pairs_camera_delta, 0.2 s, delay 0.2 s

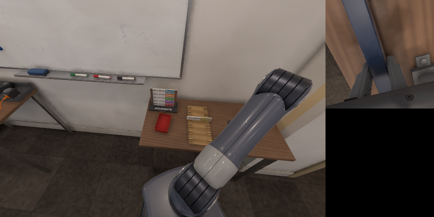R 456 197 811, 0 66 75, 11 -74 66, 26. Base. Camera 772, 0 -66 -75

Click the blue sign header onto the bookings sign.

position x=+1 y=-5 z=-5 grip=-26 | base forward=+0 left=+0 turn_left=+0.0
